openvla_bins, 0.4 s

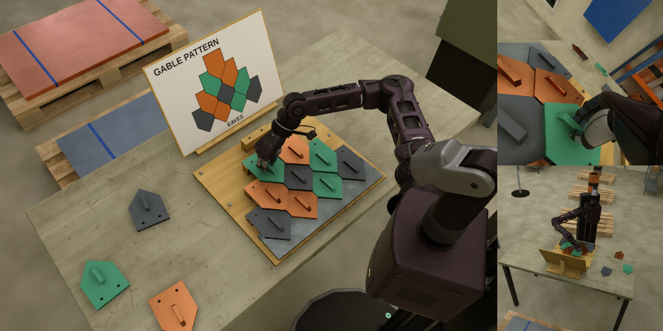R 59 0 1221, -2 57 82, -75 53 -39, 7, tips 13 30 104, 20 50 105, 5 49 104, -9 36 47, -18 36 43. Base. Camera 1055, -2 -58 -81

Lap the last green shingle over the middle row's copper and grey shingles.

128 129 129 128 128 128 41 129 115 132 129 134 130 129 137 132 128 128 128 128 128 128 128 128 128
